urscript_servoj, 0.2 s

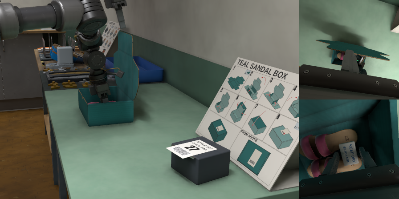R joints 98 -10 -119 79 -62 1 7, 551 29 33, 20 -2 -98, -12 -99 0, 54. L joints 130 2 -124 67 -68 38 -31, 647 104 353, 24 -2 -97, -9 -100 0, 0. Torso joints 695. Base. Camera 151 -1279 463, 39 88 -27, 91 -40 1
servoj([1.7067, -0.1736, -2.0831, 1.3817, -1.0901, 0.0216, 0.1217]) # right
rq_move(129) # right
servoj([2.2700, 0.0431, -2.1710, 1.1687, -1.1902, 0.6555, -0.5418]) # left
rq_move(255) # left
set_torso([0.695])
set_base([0.000, 0.000, 0.0000])

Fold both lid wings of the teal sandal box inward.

servoj([1.7834, -0.1528, -2.0187, 1.4752, -1.1478, 0.0483, 0.1795]) # right
rq_move(171) # right
servoj([2.2642, 0.0559, -2.1576, 1.1994, -1.1857, 0.6313, -0.5219]) # left
rq_move(254) # left
set_base([0.000, 0.000, -0.0001])
